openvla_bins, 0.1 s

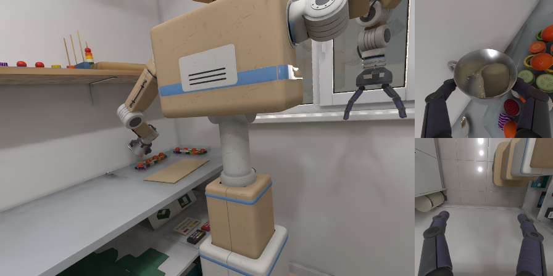R 541 -76 718, 11 98 18, -81 -1 58, 126, tips 0 -74 146, 0 74 147. L -435 71 1393, -53 40 75, 81 51 30, 81, tips 0 52 146, 0 -46 147. Base. Camera 381, -12 -98 -18

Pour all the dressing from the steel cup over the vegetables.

128 128 128 128 128 128 255 128 128 128 128 128 128 128 128 129 121 133 137 135 128 128 128 128 128 128 128 128 128
